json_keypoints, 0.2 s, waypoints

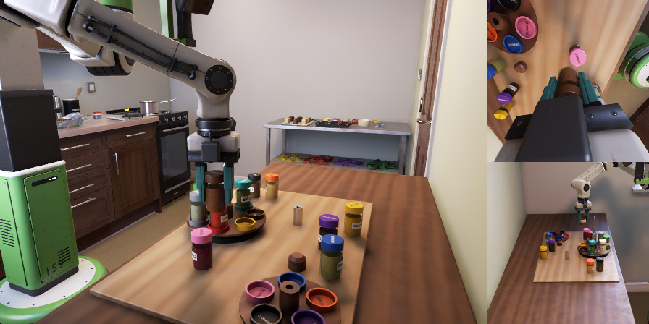R 716 -140 165, 0 0 -100, -95 -30 0, 42. Base. Camera 1017 -684 386, -39 89 -24, 92 40 -1
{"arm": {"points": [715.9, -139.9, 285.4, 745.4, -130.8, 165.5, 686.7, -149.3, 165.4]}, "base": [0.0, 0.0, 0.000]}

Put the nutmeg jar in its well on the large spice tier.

{"arm": {"points": [732.2, -90.8, 286.7, 757.9, -81.8, 166.8, 707.6, -99.4, 166.6]}}
